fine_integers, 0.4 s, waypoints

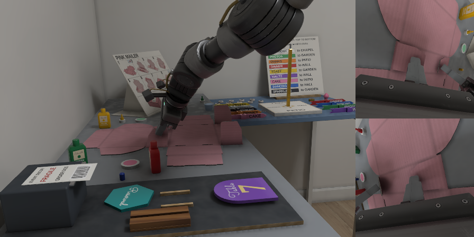R 633 -62 26, 34 51 -79, 20 -86 -47, 0. L 602 74 42, 52 -31 -79, 20 -86 47, 0. Base. Camera 297 918 305, 27 -93 -25, -96 -27 -5
63303,-6230,2626,-25641,-1378,-5238,0,60242,7403,4218,25967,4509,6780,0,0,0,0

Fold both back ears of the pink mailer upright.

63288,-6231,2335,-25654,-1376,-5203,46,60570,5674,2387,25979,4497,6772,0,-5,0,6
